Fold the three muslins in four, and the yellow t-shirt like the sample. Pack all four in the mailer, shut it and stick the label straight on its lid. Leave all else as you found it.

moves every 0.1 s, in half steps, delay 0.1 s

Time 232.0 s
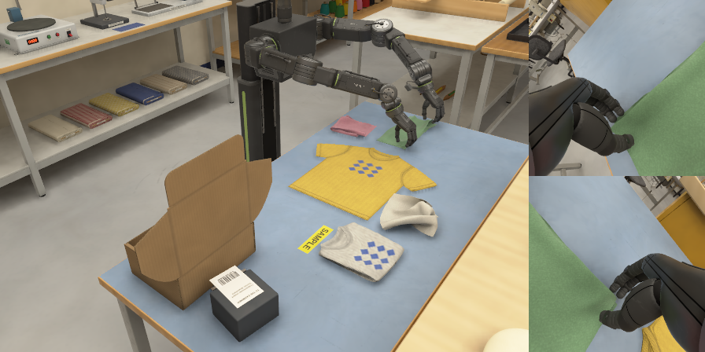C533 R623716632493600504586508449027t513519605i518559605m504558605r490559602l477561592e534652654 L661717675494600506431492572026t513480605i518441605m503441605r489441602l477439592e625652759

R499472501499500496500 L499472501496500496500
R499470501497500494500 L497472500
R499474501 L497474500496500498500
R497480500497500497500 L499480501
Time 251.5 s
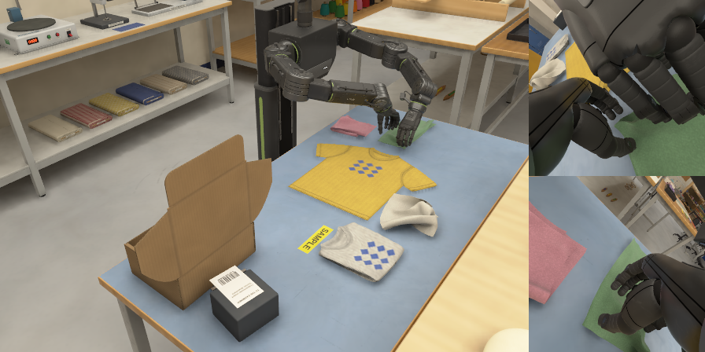C533 R608712649501600501565499576035t513516604i517563605m503563605r489564602l477566592e523652621 L623717633502600502565497576035t513485605i518437606m503437605r489436602l477435592e630664721

L504482510
L504480510497500503500
L503482509
L504486507
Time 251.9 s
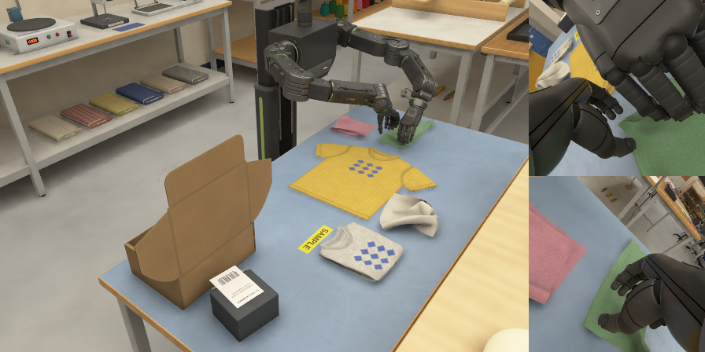C533 R608712649501600501565499576035t513516604i517563605m503563605r489564602l477566592e523652621 L624714633501600500566499576035t513485605i518437606m503437605r489436602l477435592e632662723

L501492507499500501500
hold
hold
hold
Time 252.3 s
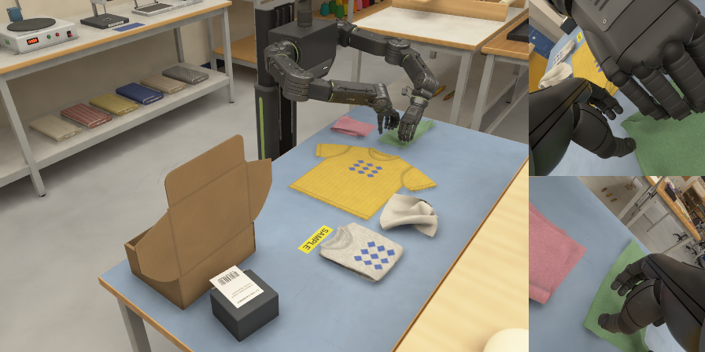C533 R608712649501600501565499576035t513516604i517563605m503563605r489564602l477566592e523652621 L625713634500600499566501576035t513485605i518437606m503437605r489436602l477435592e633661724

Rt500503500i500497500m500497500r500497500l500497500 L508488509
R500498503499500501500t500504500i500498500m500499500r500496500l500496500 L519478518
R501496501t501510498i500496499m500498499 L533468529
Rt500502500i500499500m500499500 L545466540
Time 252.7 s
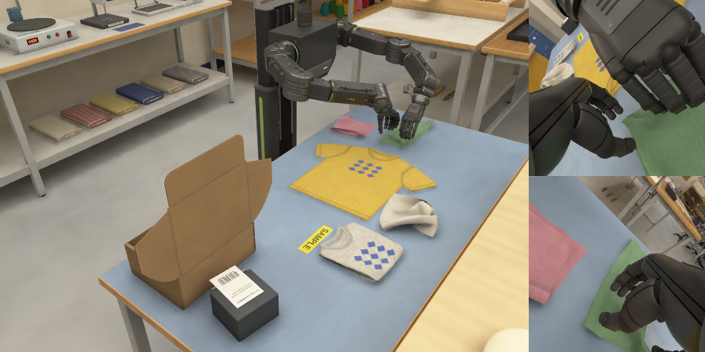C533 R608712649501600501565499576030t513519604i517561605m503561605r489561602l477563592e523652621 L627710636500600499566500576035t513485605i518437606m503437605r489436602l477435592e634661725

R504496502499500501500t500506499i500496500m500497500 L556466549
R506498500t499496501i500500501m500499501 L565468554
R507500499 L570474560503498500500
R509500497 L572480562503496500500e528486545
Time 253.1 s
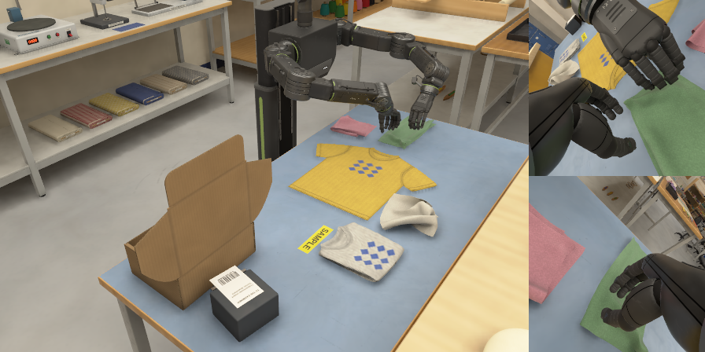C533 R609712648500600500566500576025t513522604i517559606m503560605r489560602l477562592e524651621 L637705644500600499565501576035t513485605i518437606m503437605r489436602l477435592e640658732

R511500495 L573484563
R516500491 L573486563500496500500
R519502488 L571488565500494500500
R520504487 L570490563500494500500
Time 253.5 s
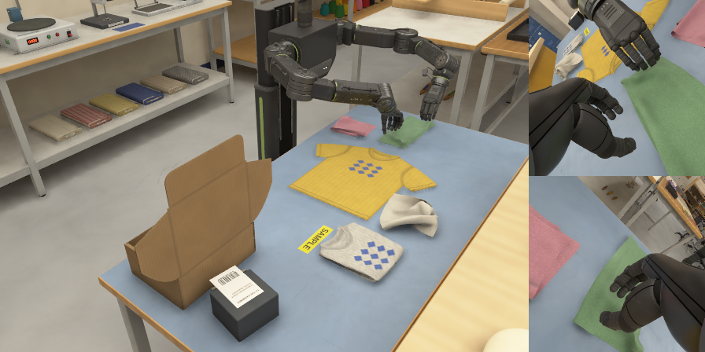C533 R612712647500600500565500576028t512519605i517559606m503560606r489560602l477562592e526652621 L651702655500600500563500577035t513485605i518437606m503437605r489436602l477435592e646657741

R520504487 L570490563500494500500
R517502486 L570490563500494500500e514498536
R516504488 L571492565500494500500e513492532
R513506491 L570494566501494499500
